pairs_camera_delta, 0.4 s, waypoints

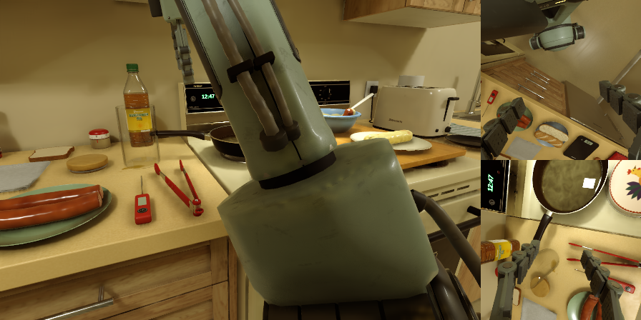R -128 -210 601, 2 73 68, 32 64 -70, 72. L -242 -101 -34, 0 94 33, -38 31 -87, 116. Camera 253, 0 -94 -33

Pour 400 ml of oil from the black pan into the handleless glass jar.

R: position x=-16 y=+42 z=+79 rotation rx=+11.5 ry=-10.0 rz=-7.2 | L: position x=-1 y=+0 z=-3 rotation rx=-0.1 ry=+0.0 rz=+0.0
